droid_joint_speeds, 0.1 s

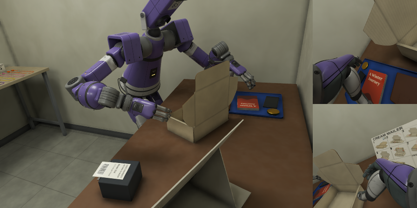R joints 30 70 3 101 120 -51 13, 489 -289 190, -3 84 -54, 100 3 0, 45, tips 15 17 124, 21 77 126, 4 77 125, -13 77 122. L joints 52 38 -16 131 23 -102 26, 485 237 123, 6 17 -98, -100 5 -5, 96, tips 15 26 115, 22 -119 116, 4 -119 117, -13 -120 114. Torso joints 398. Base. Camera 1142 -776 611, -74 52 -43, 61 78 -11

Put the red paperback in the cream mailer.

[0.00, 0.00, 0.00, 0.00, 0.00, 0.00, 0.00, 0.53, 0.000, 0.000, 0.000, 0.000, 0.000, 0.000, 0.000, 0.000, 0.000, 0.000, 0.000, 0.000, 0.13, -0.23, 0.11, -0.31, -0.47, -0.35, 0.65, 0.00, 0.000, 0.000, 0.000, 0.000, 0.000, 0.000, 0.000, 0.000, 0.000, 0.000, 0.000, 0.000, 0.000, 0.000, 0.000, 0.00]
